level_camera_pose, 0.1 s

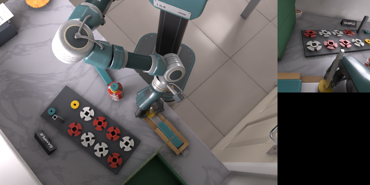R 39 967 166, 16 90 -39, -94 3 -33, 15, tips 18 26 107, 17 67 108, 6 44 67, -10 41 59, -21 41 53. Camera 981, -1 97 25, 100 1 0
R510742292516590461406503467015t500500500i500500500m500500500r500500500l500500500

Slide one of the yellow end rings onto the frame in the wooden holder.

R510741292516590461406503467018t500497500i500502500l501500500
